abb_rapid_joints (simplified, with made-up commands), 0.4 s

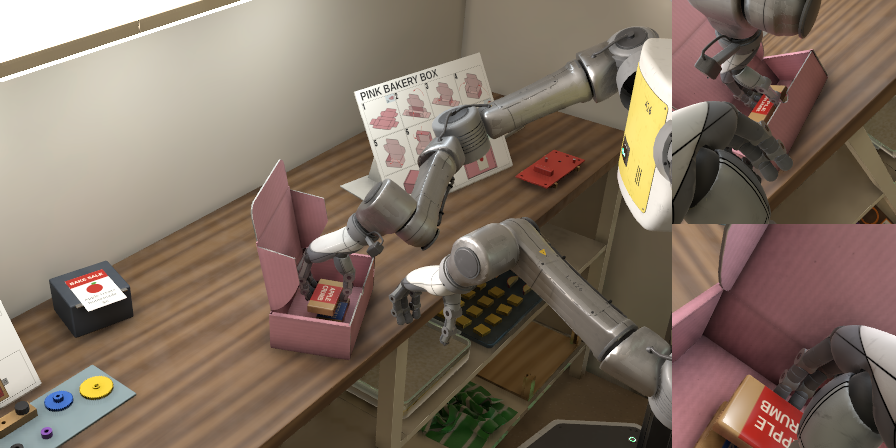R joints 69 5 -73 71 29 -85 91, 701 140 55, 0 0 -100, 99 -17 0, 48, tips 13 17 134, 25 82 135, 7 82 135, -11 81 132. L joints 12 63 -9 131 72 -72 0, 514 323 131, 0 0 -100, -69 73 0, 64, tips 12 -11 133, 25 -91 135, 6 -91 136, -11 -91 131. Torso joints 772. Base. Camera 622 1549 1063, 4 -86 -52, -100 -5 2
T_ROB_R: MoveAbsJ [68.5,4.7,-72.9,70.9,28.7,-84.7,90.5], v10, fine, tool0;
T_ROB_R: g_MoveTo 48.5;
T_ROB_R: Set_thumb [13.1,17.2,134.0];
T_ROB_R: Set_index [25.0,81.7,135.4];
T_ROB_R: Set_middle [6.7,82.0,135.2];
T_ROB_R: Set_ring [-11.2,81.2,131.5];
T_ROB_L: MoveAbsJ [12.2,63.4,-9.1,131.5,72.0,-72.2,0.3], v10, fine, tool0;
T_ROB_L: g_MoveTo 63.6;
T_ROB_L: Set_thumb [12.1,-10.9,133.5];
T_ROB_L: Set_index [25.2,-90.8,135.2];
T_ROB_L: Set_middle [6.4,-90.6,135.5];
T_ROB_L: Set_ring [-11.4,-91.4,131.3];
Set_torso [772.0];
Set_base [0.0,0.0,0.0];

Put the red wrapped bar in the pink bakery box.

T_ROB_R: MoveAbsJ [67.3,4.0,-73.8,69.1,27.5,-82.8,90.8], v50, fine, tool0;
T_ROB_R: g_MoveTo 33.5;
T_ROB_R: Set_thumb [11.1,26.5,133.0];
T_ROB_R: Set_index [24.8,77.4,135.2];
T_ROB_R: Set_middle [6.6,80.7,135.1];
T_ROB_R: Set_ring [-11.1,78.7,130.6];
T_ROB_L: Set_thumb [12.5,-11.5,133.6];
T_ROB_L: Set_index [25.2,-91.0,135.2];
T_ROB_L: Set_middle [6.4,-90.0,134.8];
T_ROB_L: Set_ring [-11.4,-91.5,131.3];
